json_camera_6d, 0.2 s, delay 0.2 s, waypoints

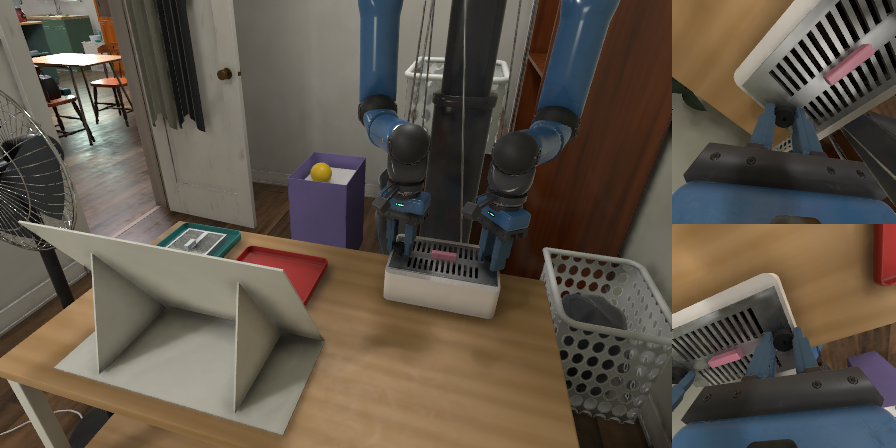R 137 45 884, 1 87 49, -89 -22 40, 27. L 312 71 836, -1 87 49, -34 -46 82, 27. Base. Camera 562, 0 -87 -49
{"right": {"position": [0.137, 0.045, 0.884], "rotation": [-0.460, 0.442, -0.771, -0.888, -0.223, 0.402], "gripper": 0.027}, "left": {"position": [0.312, 0.071, 0.836], "rotation": [-0.941, 0.162, -0.299, -0.340, -0.462, 0.819], "gripper": 0.027}, "base": [0.000, 0.000, 0.000]}

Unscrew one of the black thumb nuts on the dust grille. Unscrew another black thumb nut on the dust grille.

{"right": {"position": [0.135, 0.045, 0.884], "rotation": [-0.148, 0.488, -0.860, -0.989, -0.071, 0.130], "gripper": 0.034}, "left": {"position": [0.312, 0.072, 0.837], "rotation": [-0.779, 0.304, -0.549, -0.627, -0.383, 0.678], "gripper": 0.034}, "base": [0.000, 0.000, 0.000]}
